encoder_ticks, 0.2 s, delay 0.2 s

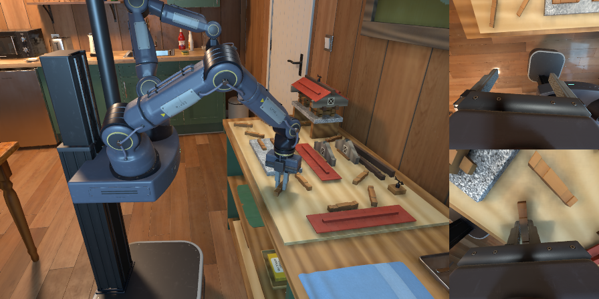R joints -3 59 6 81 -34 49 -28, 550 -124 29, 0 0 -100, 86 -52 0, 15. L joints 6 -7 -4 113 -21 72 -3, 317 331 284, 0 0 -100, 0 -100 0, 110. Torso joints 538. Base. Camera 345 -1008 610, 1 90 -44, 100 -2 -1
2013,2716,2116,2966,1661,2600,1732,15,2111,1969,2000,3333,1805,2864,2009,110,538,0,0,2048

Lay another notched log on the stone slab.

1997,2688,2121,2964,1677,2633,1746,0,2111,1969,2000,3333,1805,2864,2009,110,538,0,0,2048
